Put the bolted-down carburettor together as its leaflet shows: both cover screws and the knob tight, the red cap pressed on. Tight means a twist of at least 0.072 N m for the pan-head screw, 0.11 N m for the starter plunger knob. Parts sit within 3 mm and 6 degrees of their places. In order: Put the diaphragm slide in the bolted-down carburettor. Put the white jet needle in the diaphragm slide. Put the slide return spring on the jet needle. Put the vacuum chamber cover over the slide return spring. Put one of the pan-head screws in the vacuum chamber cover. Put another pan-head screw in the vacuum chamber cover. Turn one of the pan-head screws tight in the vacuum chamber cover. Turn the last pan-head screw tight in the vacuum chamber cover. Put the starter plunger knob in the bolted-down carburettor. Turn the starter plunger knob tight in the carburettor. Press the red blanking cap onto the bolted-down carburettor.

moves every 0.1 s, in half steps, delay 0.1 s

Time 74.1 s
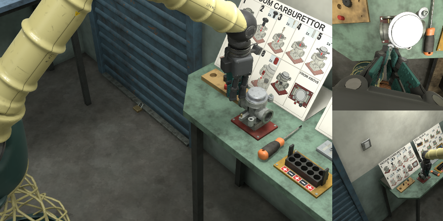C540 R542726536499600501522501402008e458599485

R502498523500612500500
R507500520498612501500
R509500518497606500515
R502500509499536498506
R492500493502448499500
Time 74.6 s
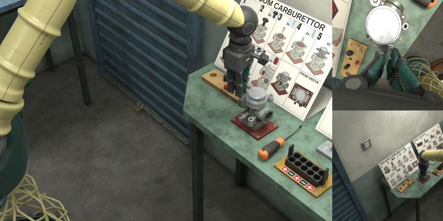C540 R544726541499600500428500431012e449602509

R493500480503402500500
R493500478502390499500e534486405
R494500482502388499500
R498498481500388500500
R504500479500390500500
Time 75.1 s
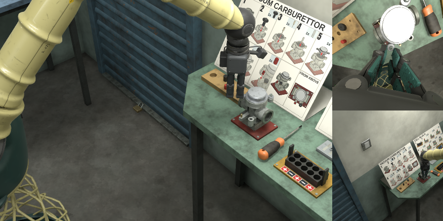C540 R542726538500600501497501400014e455599491

R507500482500396500486
R501500494500464500500
R496500511500552500500
R491500522500600500500
R495500524500612500500
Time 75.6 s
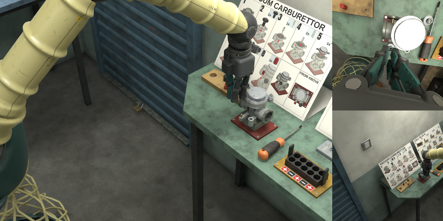C540 R542726535500600501541501409008e460600481

R500500523501612502500
R504500522498612501500e469508586
R508500521498612501500e471514584
R510500517500604500514
R503500508502536499508
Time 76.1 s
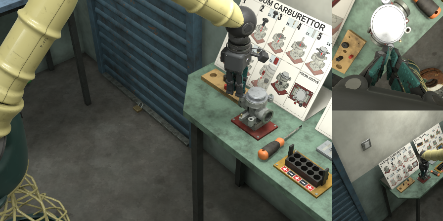C540 R543726540499600500442500418008e451601505

R492500493500450497500
R490500480502402499500
R492500479502390499500
R496498481500388500500
R498498481500390500500
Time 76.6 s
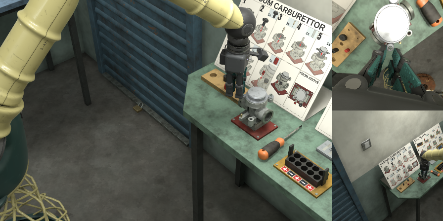C540 R542726538500600501476501403016e453599496

R503500480500390500500
R508500481502392499500
R507500490500428500500e533516433
R502500496500472500500e516510471
hold
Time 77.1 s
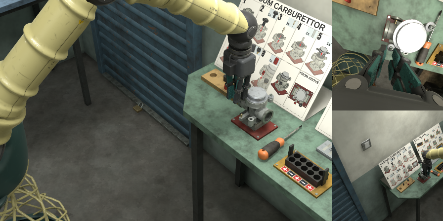C540 R543726534500600501563500423016e463601474

R500498503500500500500
hold
R500500500500504500484
R495502506500538500500
R491502514500580500500
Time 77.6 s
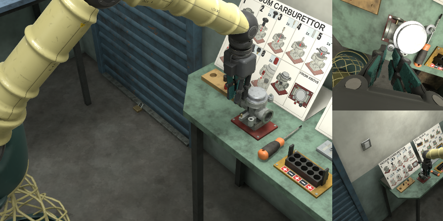C540 R543726534500600501565500424016e463602474

R490500520498604501500
R494502522498612501500
R500502523500612500500
R504502522500610500500
R507502520498610501500
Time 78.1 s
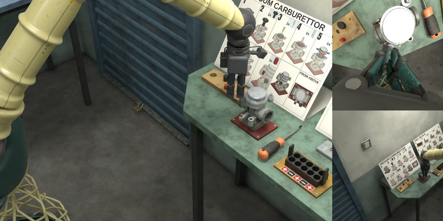C540 R542726538500600501480501402008e454599495

R509502518500604500514
R503502508500536500506
R492502493500450500500
R491504482502400499500e529482416
R492502479502388499500
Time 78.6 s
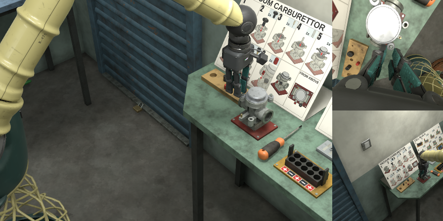C540 R543726541500600500439500421014e450601507

R494502479501388502500
R500502480501390502500
R504502479501390502500
R508502481500396500486
R504502495500464500500
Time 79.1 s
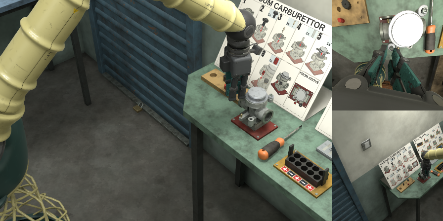C540 R542726535500600501537501407014e459600482

R496502511500550500500
R493502520500598500500e468490574
R496500525498612501500e465494586
R501502524498614501500
R505502524500614500500
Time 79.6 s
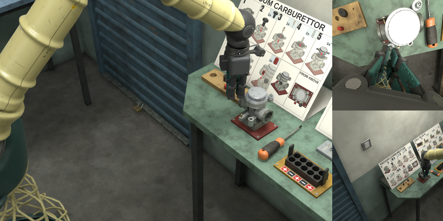C540 R542726537500600500502500400008e456599490

R508502521500612500500
R510502517500606500514
R505502506500538500506
R495502494500452500500
R491502482502402499500
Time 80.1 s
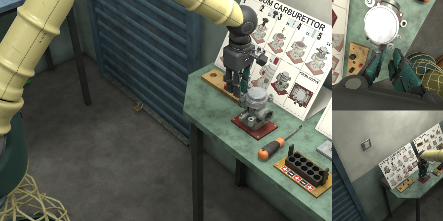C540 R543726541499600500428500431016e449602509

R492502479502390499500
R493502480502388499500
R498502481501390502500e541504402
R504502479501390502500e544512402
R510502480500396500486e543516413
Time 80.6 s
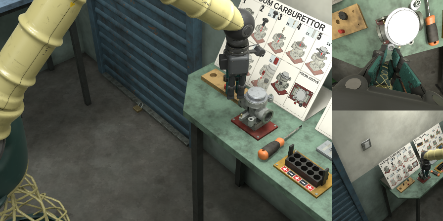C540 R541726536500600501517501402014e457599487

R504502495500464500500e516506471
R494502512500552500500
R492502523498600501500
R496502525498612501500
R501502524500614500500
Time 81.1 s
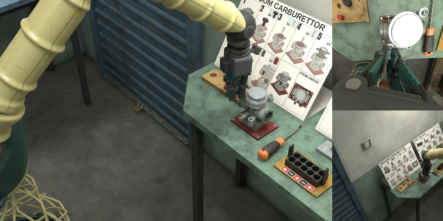C540 R542726536500600500522500402008e458599485

R504502522500612500500
R508502521500612500500
R510502517500606500514
R505502506500540500506
R495502494500452500500e516492458
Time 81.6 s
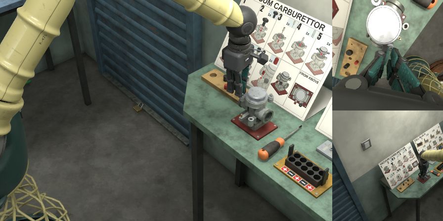C540 R543726541500600501429500430011e449602509

R490504483502402499500
R492502479503390500500
R494502482501390502500
R498502481500390500500
R503502480500390500500
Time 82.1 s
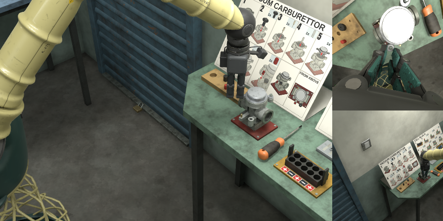C540 R542726537500600501497501400014e455599491

R508502481501396502486
R505502494501464502500
R497502510500552500500
R492500523498600501500e467490577
R496502525498612501500e465494586
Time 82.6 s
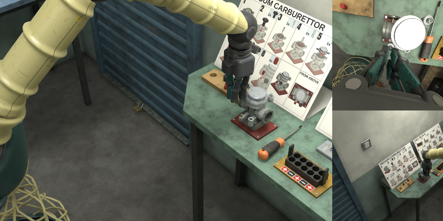C540 R542726535500600501541501409008e460600481

R500502523500612500500e463500590
R504502522500612500500e464506592
R508502521500614500500e467514592
R512502519498610501515e472518586
R503502508499540498508
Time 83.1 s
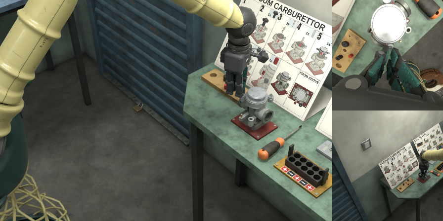C540 R543726540499600501443500418008e451600504

R494502495500452497500
R490504483502404499500
R492502479501392502500
R496500481501388502500
R500500480501388502500
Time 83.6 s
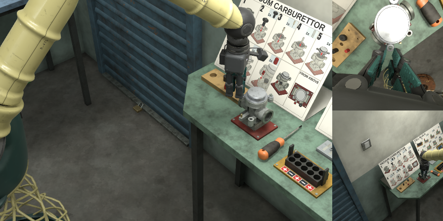C540 R542726538500600501476501403016e453599497

R504502479500390500500
R508502481502394499500
R507500490502428499500
R503502498500472500500
hold
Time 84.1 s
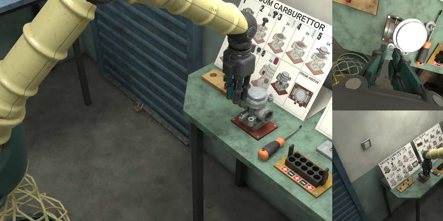C540 R543726533500600501563501423016e462601475

hold
R496502508501546502484e489496528
R492502516500592503500e472490566
R491502522498610501500e463490588
R495502524498612501500
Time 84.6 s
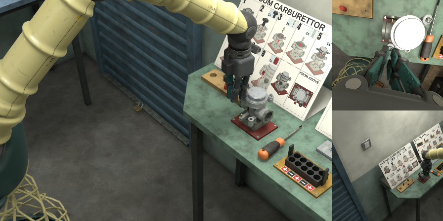C540 R542726535500600501538501407008e459600481

R500502523500612500500
R504502522500612500500
R508502521500612500500
R509502516500598500514
R501502504500520500506
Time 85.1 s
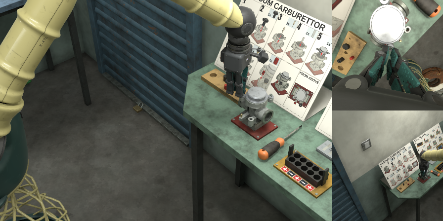C540 R543726540500600500439500421008e450601506

R491502492500436500500
R491502482503398500500
R493502478503390500500
R496502481501388502500e541496402
R498502481500390500500e543506403
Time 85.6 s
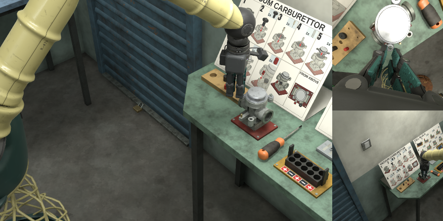C540 R542726538500600501480501402014e453599496

R506502481500390500500e542512409
R508502484500404500486
R503502498501482502500
R495502514501564502500
R492502523498604501500
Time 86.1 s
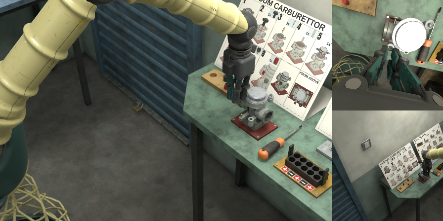C540 R543726534500600501553501415009e461601477

R495502524498612501500
R500502523498612501500
R504502522500614500500
R508502521500614500500
R509502516500598500515
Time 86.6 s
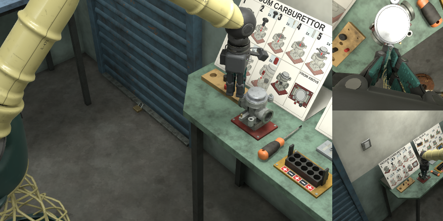C540 R542726539500600501457500410008e452600501

R501502504500520500506
R493502490500438500500e521490447
R491502482503398500500
R493502480503390500500
R495502484500390500500
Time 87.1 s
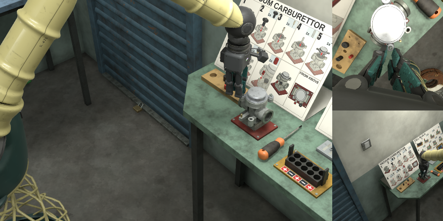C540 R542726539500600501461501408014e452600500

R498502481500390500500
R504502479501388502500
R510502483501404502486
R503502498500482500500
R494502515500564500500
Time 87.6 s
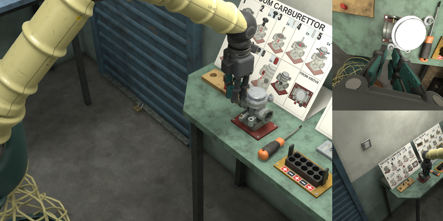C540 R543726534500600501556501417013e461601477

R492502523498604501500
R495502524500614503500e466498588
R500502523500614503500e467504587
R504504522498612501500e468510591
R508504521498614501500e470516590
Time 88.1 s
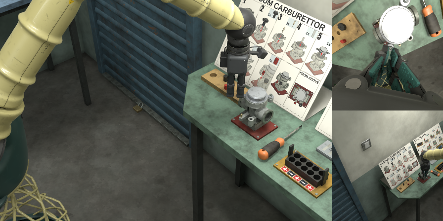C540 R542726538499600501477501403008e453599496

R510504517500598500514
R501504504500522500506
R491504492502438499500
R490504483503398500500
R492502479503390500500
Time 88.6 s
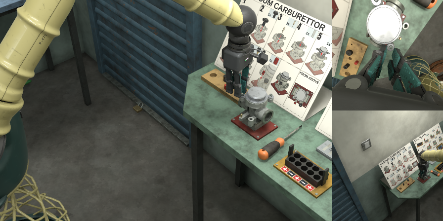C540 R543726540500600500443500418014e450601505

R496502481500390500500
R500502483500390500500
R504502482501390502500
R508502484501404502486
R503502498500480500500
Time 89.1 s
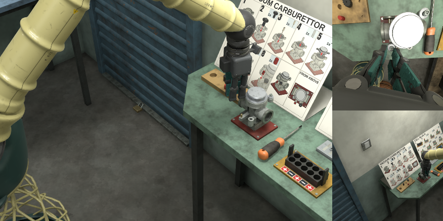C540 R542726535500600501541501409014e459600481

R495502514500564500500e482492546
R492502523498604501500e469490578
R495502524498612501500e463496590
R500502523500612500500
R504502522500614500500
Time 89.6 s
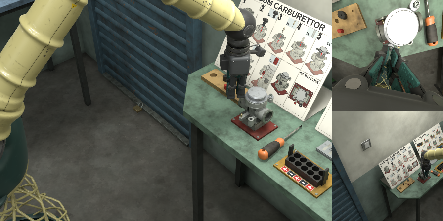C540 R542726537500600500498500400008e455599491

R508502521500614500500
R509502518500598500514
R501502504500522500508
R491502492500440500500
R491502482503398500500
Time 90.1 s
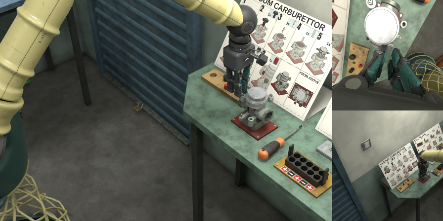C540 R543726541500600500429500429016e449602509

R493502480503388500500
R496502481501388502500
R498502481501392502500
R506502481501390502500
R510502483500396500500e544518412
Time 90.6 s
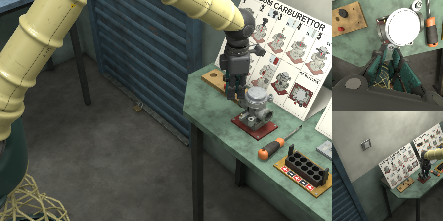C540 R542726536500600501521501402016e457599486

R508502491500434500500e530514443
hold
hold
hold
R496500508500546500484
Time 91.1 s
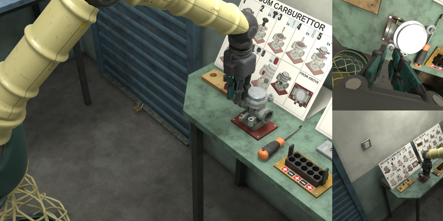C540 R543726534500600500566500424016e463602474

R492500516500592500500
R490498523498612501500
R494498522500612503500
R500498523501612502500
R502498523500612500500
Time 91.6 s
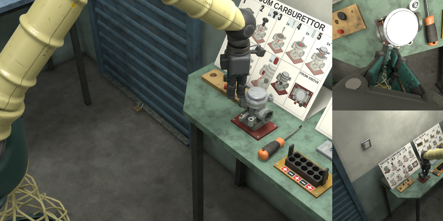C540 R542726537500600500497500400008e455599491

R506498521498610501500
R508498517500596500515
R499498506500520500506
R490498493502438499500e516488448
R490500483502396499500e529482411
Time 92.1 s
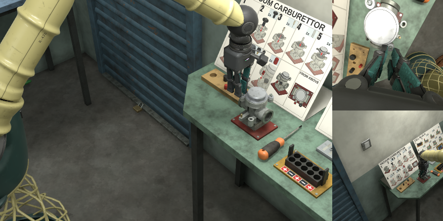C540 R543726541499600500429500430015e449602509

R493500478502388499500
R497498480502388499500
R501500482500390500500
R506500481500392500500
R508500484500406500486
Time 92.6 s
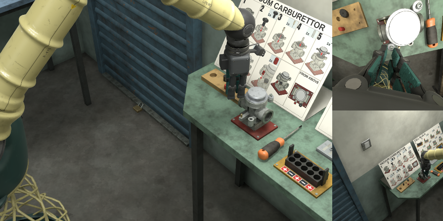C540 R542726536500600500522500402014e457599486

R500500497500482500500
R492500513500564500500
R491498522498604501500
R494500525498612501500e463494588
R498500524500612500500
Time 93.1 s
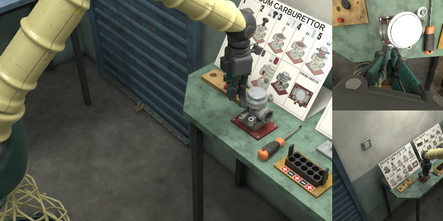C540 R542726536500600500518500402008e457599487

R502500523500614500500
R506500521500612500500
R508500517500598500514
R499500506500520500506
R491500492500438500500
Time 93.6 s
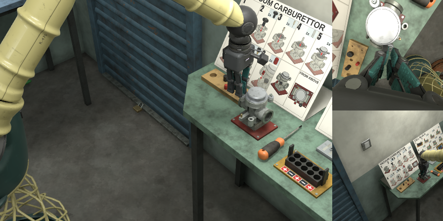C540 R544726541500600501427500432009e449602509

R491500482503398500500
R494498479503390500500
R496498481502388499500
R498498481502390499500
R506500481500390500500e542512406
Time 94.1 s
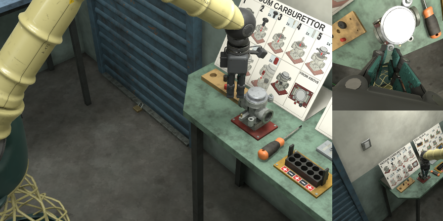C540 R542726537500600501501501400014e455599491

R510500483500404500486
R502500496500480500500
R491500514500566500500
R490498523498606501500
R494500525498612501500
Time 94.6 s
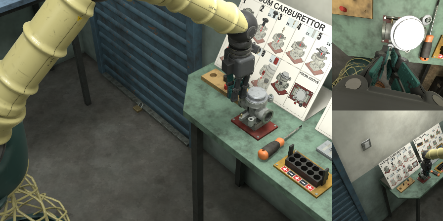C540 R542726535500600501537501407008e459600482

R498500524500612500500
R502500523500612500500
R506500521500612500500
R508500517500598500514
R502500506500526500506
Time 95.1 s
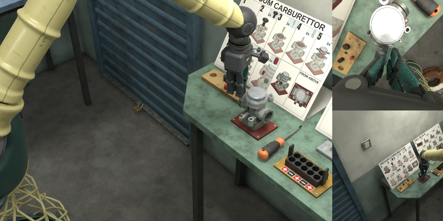C540 R543726540500600501439500420008e450601506

R496500491500448500500e518490454
R494500482502412499500
R496498481502404499500
R495498486500402500500
R499498488500402500500
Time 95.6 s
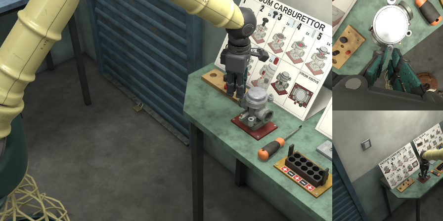C540 R543726538500600501471501404014e453599497

R502500483501404502500
R504500485501418502486
R499500498500486500500
R497500512500558500500
R494500519499592498500
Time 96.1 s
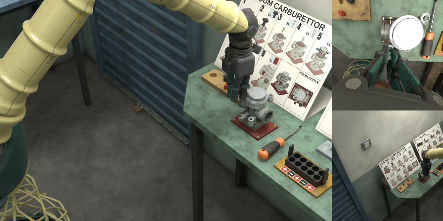C540 R543726535499600501536501407008e459600483

R497500520500600500500
R502500519500600500500e470504577
R502500516498586501514e478508564
R499500506500520500510e495502514
R497500492502444499500
